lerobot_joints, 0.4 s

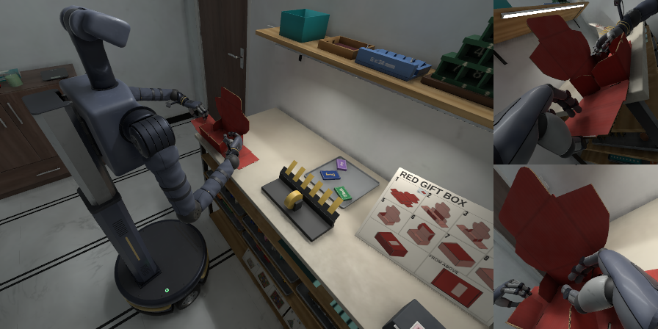R joints 2 12 -16 97 83 -29 6, 525 -23 67, 15 97 -21, 98 -12 14, 13, tips 26 38 122, 24 66 126, 8 67 126, -10 40 65, -21 39 59. L joints 40 52 -53 66 141 -57 -97, 568 268 28, 20 -49 -85, -31 79 -53, 36, tips 14 -21 124, 24 -72 125, 7 -72 125, -10 -40 66, -21 -39 59. Torso joints 711. Base. Camera -147 -823 807, 53 52 -67, 71 -70 2
{"right_j1.pos": 1.5, "right_j2.pos": 12.2, "right_j3.pos": -15.8, "right_j4.pos": 97.4, "right_j5.pos": 82.8, "right_j6.pos": -29.3, "right_j7.pos": 5.7, "right_grip.pos": 14, "right_thumb_x.pos": 26.3, "right_thumb_y.pos": 38.0, "right_thumb_z.pos": 122.1, "right_index_x.pos": 23.7, "right_index_y.pos": 65.7, "right_index_z.pos": 125.5, "right_middle_x.pos": 8.2, "right_middle_y.pos": 67.4, "right_middle_z.pos": 125.5, "right_ring_x.pos": -9.8, "right_ring_y.pos": 40.5, "right_ring_z.pos": 64.8, "right_little_x.pos": -21.3, "right_little_y.pos": 39.1, "right_little_z.pos": 58.7, "left_j1.pos": 39.5, "left_j2.pos": 51.9, "left_j3.pos": -52.8, "left_j4.pos": 66.5, "left_j5.pos": 140.9, "left_j6.pos": -56.9, "left_j7.pos": -96.5, "left_grip.pos": 38, "left_thumb_x.pos": 14.4, "left_thumb_y.pos": -21.0, "left_thumb_z.pos": 124.0, "left_index_x.pos": 23.5, "left_index_y.pos": -72.0, "left_index_z.pos": 125.1, "left_middle_x.pos": 6.5, "left_middle_y.pos": -72.0, "left_middle_z.pos": 125.0, "left_ring_x.pos": -9.9, "left_ring_y.pos": -40.0, "left_ring_z.pos": 66.2, "left_little_x.pos": -21.4, "left_little_y.pos": -38.7, "left_little_z.pos": 59.4, "t1.pos": 710.8, "forward.pos": 0.0, "left.pos": 0.0, "turn_left.pos": 0.0}

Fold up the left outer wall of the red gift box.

{"right_j1.pos": 0.8, "right_j2.pos": 11.9, "right_j3.pos": -15.5, "right_j4.pos": 95.9, "right_j5.pos": 85.5, "right_j6.pos": -29.8, "right_j7.pos": 2.8, "right_grip.pos": 24, "right_thumb_x.pos": 15.6, "right_thumb_y.pos": 28.2, "right_thumb_z.pos": 124.1, "right_index_x.pos": 23.5, "right_index_y.pos": 64.8, "right_index_z.pos": 125.6, "right_middle_x.pos": 6.5, "right_middle_y.pos": 65.9, "right_middle_z.pos": 125.4, "right_ring_x.pos": -9.9, "right_ring_y.pos": 40.6, "right_ring_z.pos": 64.0, "right_little_x.pos": -21.1, "right_little_y.pos": 39.1, "right_little_z.pos": 58.8, "left_j1.pos": 48.0, "left_j2.pos": 54.2, "left_j3.pos": -58.0, "left_j4.pos": 75.9, "left_j5.pos": 136.0, "left_j6.pos": -56.9, "left_j7.pos": -85.7, "left_grip.pos": 37, "left_thumb_x.pos": 14.6, "left_thumb_y.pos": -22.0, "left_thumb_z.pos": 124.5, "left_index_x.pos": 23.5, "left_index_y.pos": -72.0, "left_index_z.pos": 125.1, "left_middle_x.pos": 6.5, "left_middle_y.pos": -71.8, "left_middle_z.pos": 125.0, "left_ring_x.pos": -10.0, "left_ring_y.pos": -40.0, "left_ring_z.pos": 65.6, "left_little_x.pos": -21.2, "left_little_y.pos": -38.6, "left_little_z.pos": 59.3, "t1.pos": 709.9, "forward.pos": 0.0, "left.pos": 0.0, "turn_left.pos": 0.0}
